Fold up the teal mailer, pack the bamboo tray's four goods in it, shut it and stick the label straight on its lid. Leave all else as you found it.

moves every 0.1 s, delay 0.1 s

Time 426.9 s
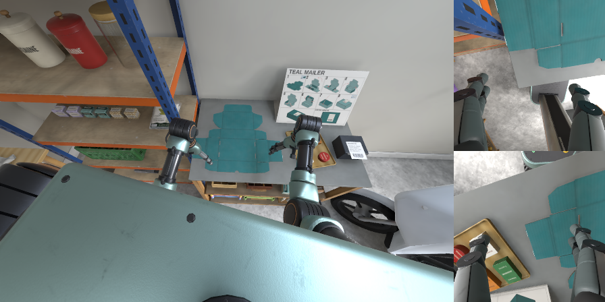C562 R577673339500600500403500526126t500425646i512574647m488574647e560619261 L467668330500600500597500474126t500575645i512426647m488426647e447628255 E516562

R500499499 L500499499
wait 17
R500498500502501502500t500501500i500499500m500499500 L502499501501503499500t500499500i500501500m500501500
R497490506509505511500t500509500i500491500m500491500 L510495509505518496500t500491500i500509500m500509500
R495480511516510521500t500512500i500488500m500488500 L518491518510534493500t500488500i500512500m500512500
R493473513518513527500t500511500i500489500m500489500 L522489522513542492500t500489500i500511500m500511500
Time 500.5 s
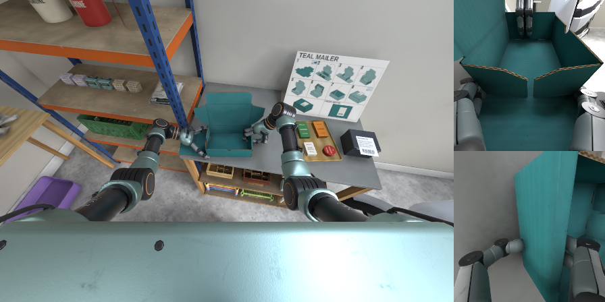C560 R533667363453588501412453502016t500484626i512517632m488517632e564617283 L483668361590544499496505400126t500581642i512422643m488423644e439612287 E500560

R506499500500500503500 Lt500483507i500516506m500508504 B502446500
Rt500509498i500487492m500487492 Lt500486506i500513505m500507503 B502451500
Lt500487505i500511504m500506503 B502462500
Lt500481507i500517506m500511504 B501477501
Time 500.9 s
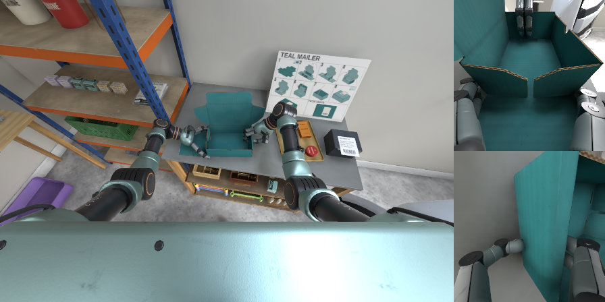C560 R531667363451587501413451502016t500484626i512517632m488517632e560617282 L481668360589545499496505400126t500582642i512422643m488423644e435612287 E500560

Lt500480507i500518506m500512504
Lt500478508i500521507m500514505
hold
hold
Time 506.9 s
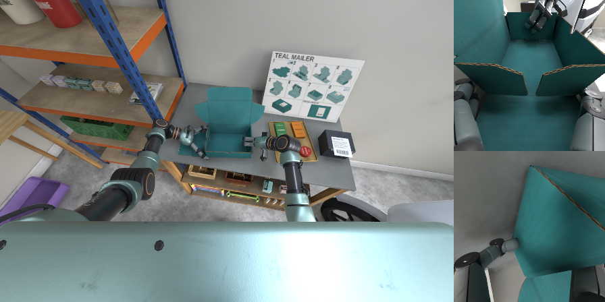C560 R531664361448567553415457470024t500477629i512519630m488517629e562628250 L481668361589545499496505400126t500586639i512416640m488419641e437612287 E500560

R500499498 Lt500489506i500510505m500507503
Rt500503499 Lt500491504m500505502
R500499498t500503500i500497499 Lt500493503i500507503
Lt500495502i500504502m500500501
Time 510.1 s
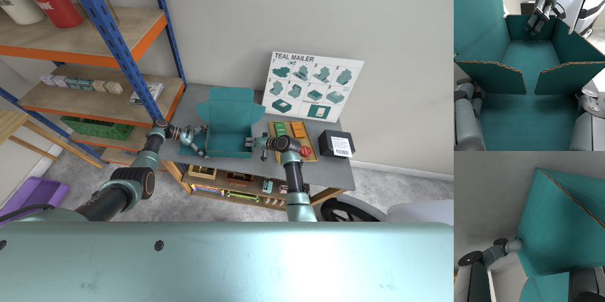C560 R532666362448567553414457471015t500483627i512516629m488514630e563628252 L481668361589545499496505400126t500583641i512418641m488423644e437612288 E500560

R499521498
R499521498
R499518498 Li500516506m500516505
R500508497
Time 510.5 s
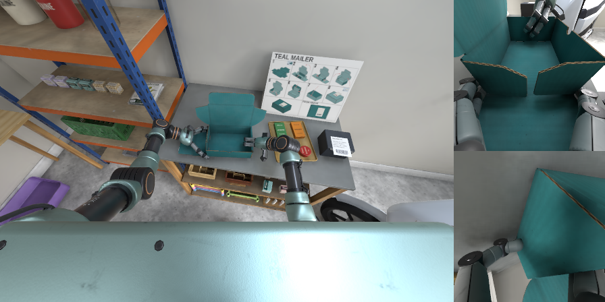C560 R532667364449568553414457472015t500483627i512517629m488513629e563628254 L481667362589545499496506400126t500581641i512421642m488423644e437612290 E500560

R500498497
R499496498
hold
Rt500505498i500499501m500498499
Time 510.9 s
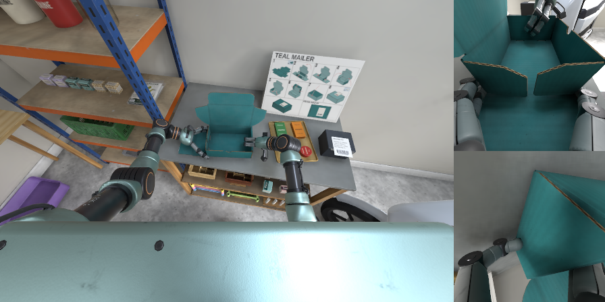C560 R532666361449569552414457472015t500482629i512515629m488513630e563628251 L481668361589545499496505400126t500582641i512421643m488423644e437612287 E500560

hold
hold
hold
R500498499t500509495i500496498m500495498
R500496500t500513492i500492496m500493496 Lt500480507i500516506m500517505
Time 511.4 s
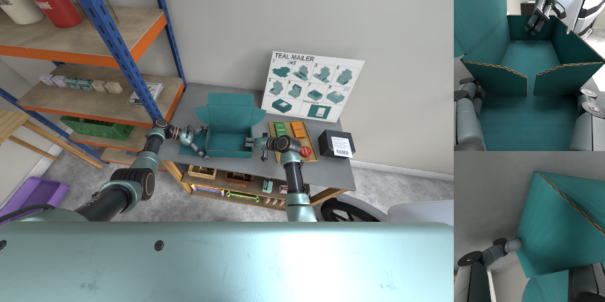C560 R532665361449568553414457471015t500481629i512515630m488513630e563628251 L481668360589545499496506400126t500581642i512421643m488423644e437612287 E500560

R500496500m500492495
R499495500t500513493i500492497m500491495
Rt500512495 Lt500482507i500515506m500516505
Rm500490495 Lt500484506i500513505m500514505
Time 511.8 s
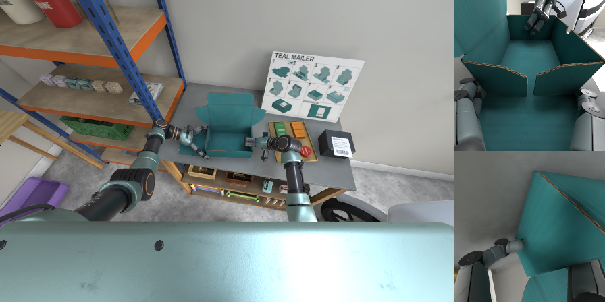C560 R532665361449568553414458471010t500485626i512512629m488512630e563628251 L481668361589545499496506400126t500581642i512421643m488423644e437612287 E500560

Rm500490494 Lt500486506i500512505m500513505
Lt500487505i500511504m500512504
Lt500484506i500513505m500514505
Lt500481507i500515505m500517505
Lt500480507
Lt500478508i500518506m500520506
Lt500480508i500515506m500518506
R499496499t500510496 Lt500487506i500510505m500513505
R499497499 Lt500490504i500506503m500509503
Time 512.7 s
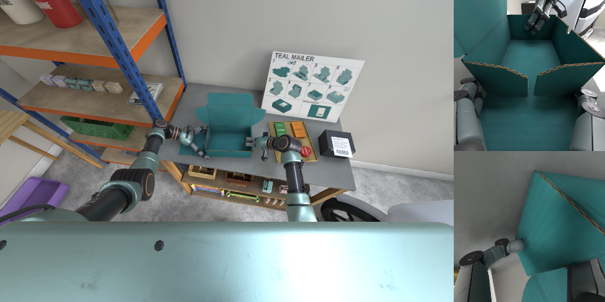C560 R532665361449568553414458471010t500485627i512512630m488511631e563628251 L481668361589545499496506400126t500582641i512422643m488424645e437612287 E500560

R499509500 Lt500490504
R499521500t500509497i500494497m500491494 Lt500483507i500512505m500514505
R499520498i500493496m500493495 Lt500478508i500517506m500519506
R499518498i500493497 Lt500478508i500518506m500520506
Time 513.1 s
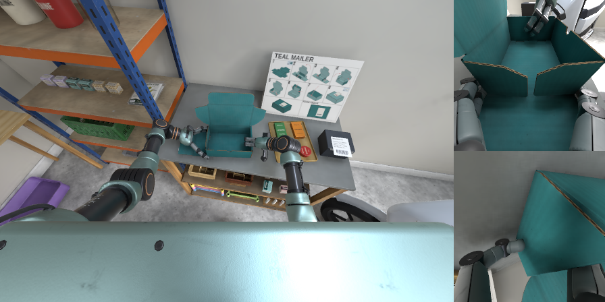C560 R532666363449567554414458471010t500486626i512513629m488512630e563628253 L481667362589545500497506400126t500582642i512421643m488423644e437612288 E500560

R499509498 Lt500478508i500520507m500523507
R499500497
R499498498 Li500518506
Lt500479508i500515506m500519506
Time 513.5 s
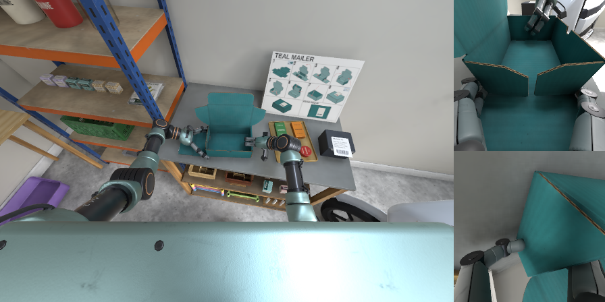C560 R532665362449569552414458472010t500486626i512513630m488512630e563628252 L481668361589545499497506400126t500583641i512423644m488425645e437612287 E500560

Lt500481507i500512505m500516505
Lt500484506i500510504m500514504
R499500499 Lt500486506i500509504m500513504
R499504499 Lt500488505i500508503m500512504
R499508499 Lt500489505i500507503m500511504
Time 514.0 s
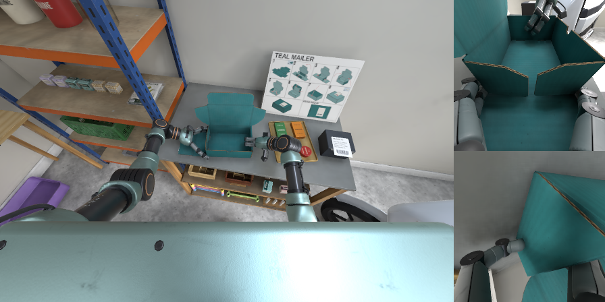C560 R532665362449568553414458471010t500485627i512513630m488512631e563628251 L481668361589545500497506400126t500583641i512422644m488424645e437612287 E500560

R499512499 Li500507503m500510504
R499516499 Li500507503
R499516498 Lt500484506i500512504m500515505
R499516498 Lt500482507i500515506m500519506
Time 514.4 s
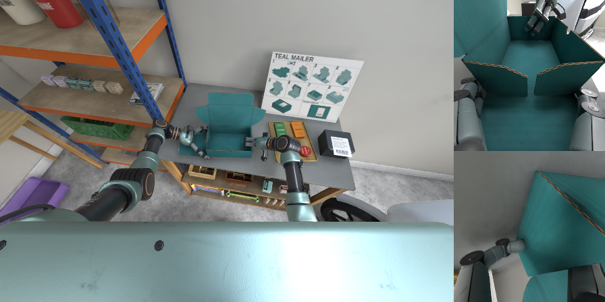C560 R532666363449567553414458472010t500486626i512513629m488512630e563628253 L481667362589545500497506400126t500583641i512421643m488423645e437612288 E500560

Lt500481507i500516506m500521506
Lt500479508i500517506m500522506
Lt500478508
hold
Rt500505499i500494498m500494497 Lt500484506i500512504m500516505
R498512497t500502500i500498499m500498499 Lt500495503i500504502m500505502
R498508497t500499500i500501500m500501500 Lt500501500i500499500m500499500
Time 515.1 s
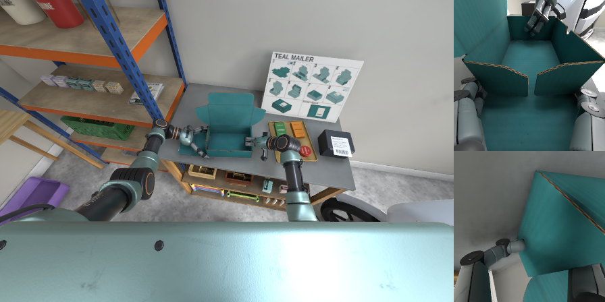C560 R532666363449568553414458472010t500486625i512513629m488512630e563628253 L481667362589545500497506400126t500583641i512422643m488424645e437612289 E500560

R498504497t500498500i500502500m500502500 Lt500502499i500498499m500498499
R498500497t500497501i500502500m500503500 Lt500501498i500497498m500497498
R498496498 Lt500500499
R498494498502500501500i500501500
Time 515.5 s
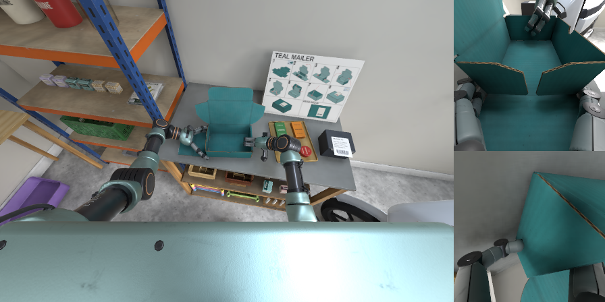C560 R532665361448568552415457471016t500483626i512516630m488515630e563628251 L481668361589545499496505400126t500587639i512417641m488422644e437612287 E500560

R499494499 Lm500498499
Rt500500499 Li500502501
Rt500501499i500499499 Lt500496502i500500501
R500499499 Lt500493504i500503501m500502501
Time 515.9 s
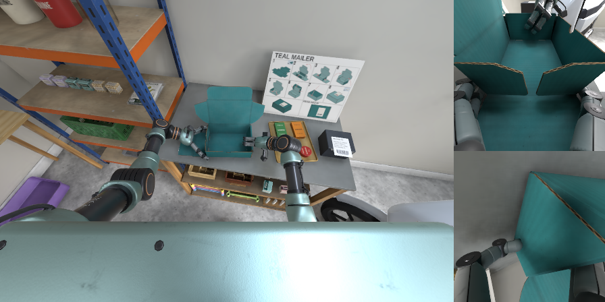C560 R531664361448567553415457471019t500481626i512518630m488516631e562628251 L481668361589545499496505400126t500587638i512416640m488420643e437612287 E500560

Lt500491504i500505502m500505502
Rt500499503i500501500m500495500 Lt500488506i500510505m500509504
R500499500500499500500 Lt500486506i500512505m500510504
R500498500m500500499 Lt500485507i500514506m500511504
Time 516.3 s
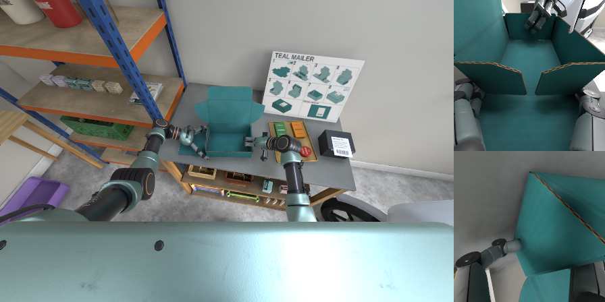C560 R531664361448567553415457470019t500480627i512519630m488515631e562628250 L481668361589545499496505400126t500583640i512416640m488422644e437612287 E500560

R500497500500499500500t500506499i500496499m500498498 Lt500486506i500513505m500510504
R500497500t500512495i500492497m500494496 Lt500487505i500509504
R499497501500499500500t500515492i500489495m500490494 Lt500489505i500506503m500509504
Ri500491496m500491495 Lt500491504i500504502m500508503
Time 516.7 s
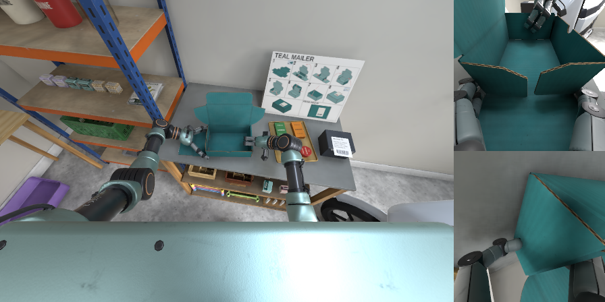C560 R531663362447567552415457469015t500483628i512515629m488513630e563628251 L481668361589545499496505400126t500582641i512420642m488422644e437612287 E500560

Rt500513493i500494498m500491496 Lt500493503i500504502m500507502
Lt500495503i500503502m500504502
Lt500496502i500501501m500503501
Lt500496502
Ri500495498 Lt500497501i500501500m500502501
Lt500498501i500501500m500501501
R498508500 Lt500499501m500502501
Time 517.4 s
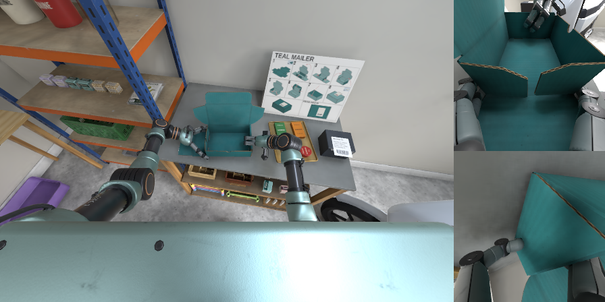C560 R531663362448567552415458469012t500484628i512513629m488512630e563628252 L481668361589545499496505400126t500583641i512419642m488422643e436612287 E500560

R498523502501499501500t500511493i500496499m500492497 Lt500496502i500502501m500504502
R498526503m500492496 Lm500505502
R499523499499499500500t500506499i500493497 Lt500493503i500503502
R499516499 Li500505503m500505502
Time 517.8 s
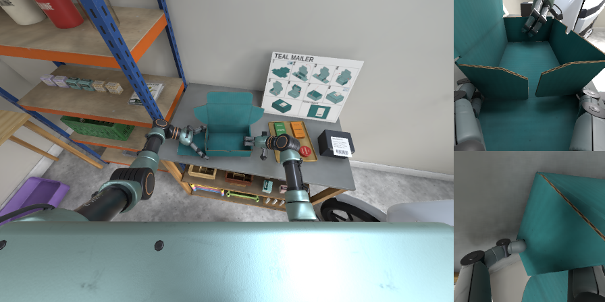C560 R531666365447566553415458468009t500488624i512515629m488513630e563628255 L481667362589545499496506400126t500584640i512418641m488421644e437612289 E500560

R499504499500498501500 Lt500493504i500507504m500507503
R499498499 Lt500492504i500508504m500507503
R499498499 Lt500490505
Lt500491504i500506503m500504502
